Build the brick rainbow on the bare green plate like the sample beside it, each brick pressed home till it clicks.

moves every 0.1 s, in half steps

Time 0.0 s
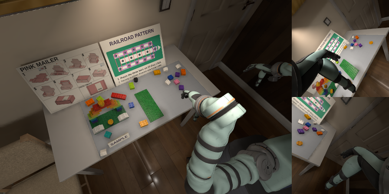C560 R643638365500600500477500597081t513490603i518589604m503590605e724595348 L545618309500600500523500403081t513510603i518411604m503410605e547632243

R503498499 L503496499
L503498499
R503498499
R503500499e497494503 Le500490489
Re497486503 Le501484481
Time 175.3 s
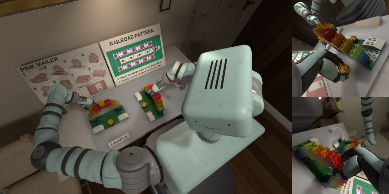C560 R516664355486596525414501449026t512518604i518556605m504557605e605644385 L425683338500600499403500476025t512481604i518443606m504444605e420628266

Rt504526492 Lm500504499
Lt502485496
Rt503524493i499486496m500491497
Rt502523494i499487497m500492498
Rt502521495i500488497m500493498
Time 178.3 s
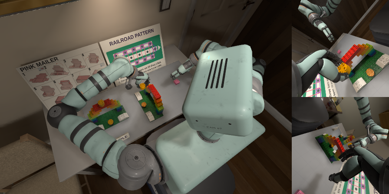C560 R551650377485596525413499451054t513506605i518572605m503573606e646627371 L502652358500600499410499457025t512481604i518443605m503444605e430613298

R581514546501502498500e558496443 L588486489501494498500
R562512534 L560512489501494498500t502482496m501504499
R539508521 L533528493
R516504508 L510526495
R504498501 L500518496
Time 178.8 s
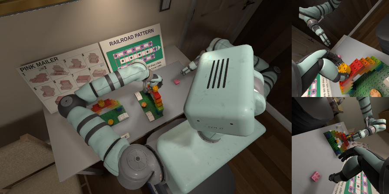C560 R565653385485596525413499451054t513506605i518572605m503573606e656627361 L516655357500600500412500453025t512481605i518443605m504444605e435614305

R501498498503502499500 L497512497t502484496i498512497
L499506497500500500500t502485496m500504499
Li499511497
Lt502486497m500503499
R499496497
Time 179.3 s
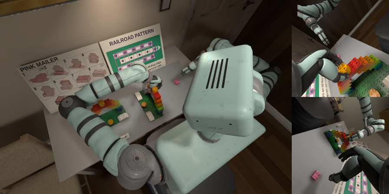C560 R566653385486596526412500452054t513506605i518572605m503573606e656627361 L516657357501600500412500453025t512481604i518443606m504444605e435615305

hold
L500500496
L501504496
L501508498
L499512497
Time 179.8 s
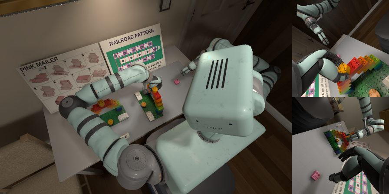C560 R566653385486596526412500452054t513506605i518572605m503573606e656627361 L516657357501600500412500453025t512482605i518444606m504444605e435616305

L499514497t502484496m500503499
L499514497
L499514497t503482495i499511496
Lt503480495i499513496m500504499
L499504497t504478494i499514496m500505499
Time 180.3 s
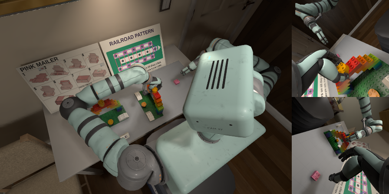C560 R566653385486596526412500452054t513506605i518572605m503573606e656627361 L516659356501600500412500453025t512482604i518444605m503445605e435617305

L499494497t504475492i499516495m501506498
L499488497
L501488498t504477493
Lt503478494i500515495m500505498
Lt502480494i500514495
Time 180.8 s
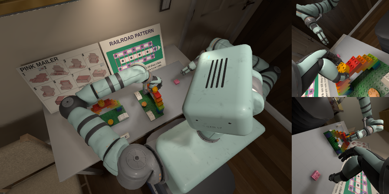C560 R566653385486596526412500452054t513506605i518572605m503573606e656627361 L516658357501600500412500453025t513481604i517444605m504445605e435616305

Lt502482495i499513496m500504498
Lt502485496i499511497m500503499
Lt502485497
Lt501486497i500510497
Lt501484496i499511497
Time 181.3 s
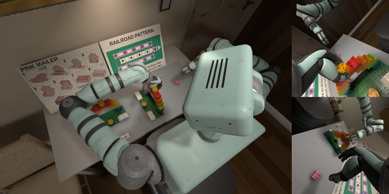C560 R566653385486596526412500452054t513506605i518572605m503573606e656627361 L516658357501600500412500453025t513482605i518443605m503444605e435616305

L500496496
hold
Lt502482495i500513496
Lt502481495m501504499
hold
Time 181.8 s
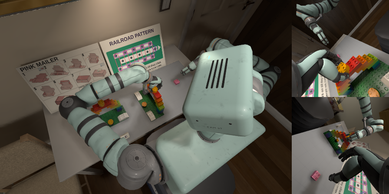C560 R566653385486596526412500452054t513506605i518572605m503573606e656627361 L516658356501600500412500453025t513481604i518443605m503444605e435616305

Lt501481495
hold
hold
hold
Lt502483495
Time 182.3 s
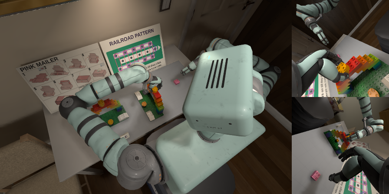C560 R566653385486596526412500452054t513506605i518572605m503573606e656627361 L516658357501600500412500453025t512481604i518443605m504444605e435616305

hold
hold
hold
Lt503481495m500505498
hold
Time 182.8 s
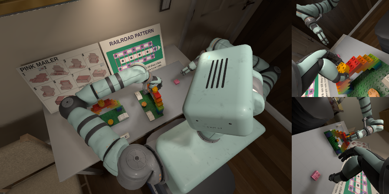C560 R566653385486596526412500452054t513506605i518572605m503573606e656627361 L516658357501600500412500453025t512481604i518443605m504444605e435616305

hold
hold
Li499514496
Lt501489498i499508498m500503499
L500494496t500499500i500501500m500501500
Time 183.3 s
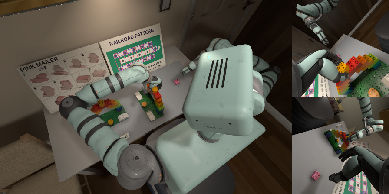C560 R566653385486596526412500452054t513506605i518572605m503573606e656627361 L516658357501600500412500453025t513482604i518443605m504444605e435616305

Lt500501500i500499500m500499500
L500494496t500501500i500498500m500498500
Lt500501500i500498500m500497500
Lt500502500i500497500m500497500
L499488497t500507500i500491500m500491500
